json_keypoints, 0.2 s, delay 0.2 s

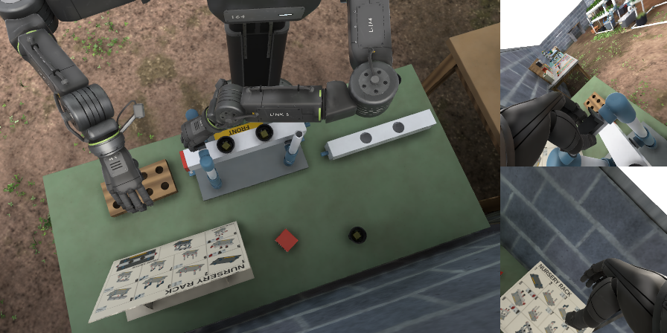R 553 -280 478, 24 9 -97, 91 33 26, 52, tips 13 7 105, 18 71 105, 3 71 106, -11 72 102, -23 74 92. L 382 -189 313, 0 -2 -100, -21 98 -2, 16, tips 13 -23 105, 17 -51 106, 4 -51 105, -10 -51 102, -23 -50 92. Base. Camera 700 -63 1215, -25 1 -97, 5 100 0
{"right": {"points": [523.6, -290.9, 594.1, 520.4, -291.7, 468.9, 585.6, -268.0, 487.7], "thumb": [12.8, 6.9, 104.5], "index": [18.2, 71.4, 105.1], "middle": [2.8, 71.3, 105.6], "ring": [-11.0, 72.3, 101.8], "little": [-23.2, 73.9, 91.9]}, "left": {"points": [382.1, -186.8, 433.0, 378.2, -171.2, 312.7, 385.7, -206.5, 313.3], "thumb": [12.6, -22.6, 104.7], "index": [17.5, -51.2, 105.8], "middle": [3.8, -51.4, 104.9], "ring": [-10.2, -51.1, 102.3], "little": [-23.3, -50.2, 91.9]}, "base": [0.0, 0.0, 0.000]}

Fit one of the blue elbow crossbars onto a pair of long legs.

{"right": {"points": [523.5, -290.9, 594.2, 520.3, -291.7, 469.0, 585.2, -268.1, 487.7], "thumb": [12.8, 7.0, 104.5], "index": [18.1, 71.6, 105.1], "middle": [2.9, 70.9, 105.6], "little": [-23.3, 73.9, 91.9]}, "left": {"points": [382.3, -186.9, 435.1, 378.4, -171.2, 314.9, 386.0, -206.6, 315.4], "thumb": [12.7, -21.5, 104.8], "index": [17.5, -52.3, 105.9], "middle": [3.8, -52.5, 104.9], "ring": [-10.2, -52.1, 102.4], "little": [-23.3, -51.2, 91.9]}, "base": [0.0, 0.1, 0.000]}
